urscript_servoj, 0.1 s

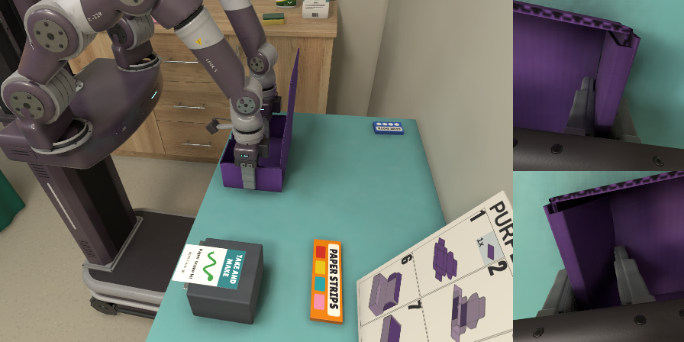R joints -12 38 16 96 0 30 11, 462 -104 28, -1 0 -100, -2 100 0, 36. L joints -12 41 13 100 0 26 13, 456 106 15, 1 -1 -100, -3 100 -1, 13. Torso joints 605. Base. Camera 630 -709 599, -19 73 -66, 98 21 -4
servoj([-0.2084, 0.6702, 0.2711, 1.6778, 0.0008, 0.5293, 0.1841]) # right
rq_move(158) # right
servoj([-0.2036, 0.7107, 0.2210, 1.7535, 0.0082, 0.4453, 0.2251]) # left
rq_move(219) # left
set_torso([0.605])
set_base([0.000, 0.000, 0.0000])

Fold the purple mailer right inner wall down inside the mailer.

servoj([-0.2002, 0.6820, 0.2764, 1.6719, 0.0020, 0.5184, 0.1748]) # right
rq_move(173) # right
servoj([-0.2054, 0.7336, 0.2261, 1.7413, 0.0017, 0.4403, 0.2325]) # left
rq_move(231) # left
set_base([0.000, 0.000, -0.0002])
